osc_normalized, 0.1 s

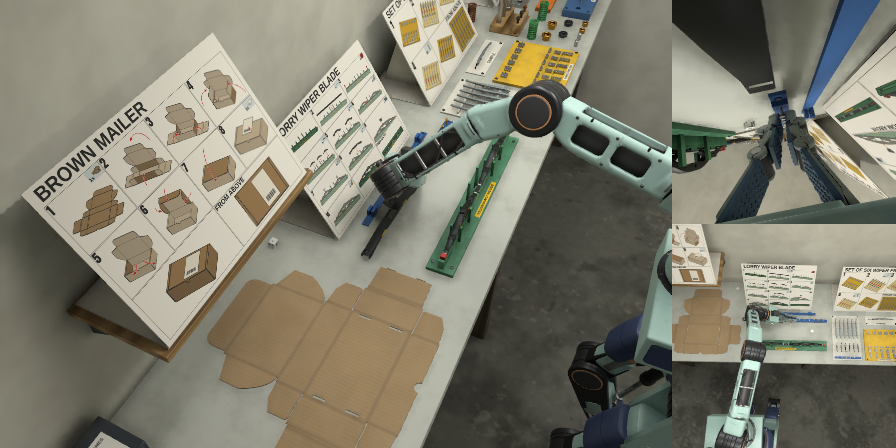R 659 -259 888, 6 -86 -51, 100 8 -1, 7. Base. Camera 257 858 1926, 35 -58 -73, -89 -45 -7

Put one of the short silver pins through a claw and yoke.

[-0.028, 0.027, 0.059, 0.041, -0.041, -0.041, 1.00, 0.000, 0.000, 0.000]
